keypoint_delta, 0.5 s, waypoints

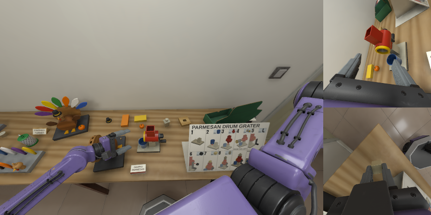R 656 626 226, 0 100 0, -54 0 -84, 27. L -176 510 276, 70 39 60, 2 83 -56, 80. Base. Camera 1548, 0 71 71, 100 0 0

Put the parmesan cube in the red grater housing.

R451314540485501502516501498 L500500500 B500500500
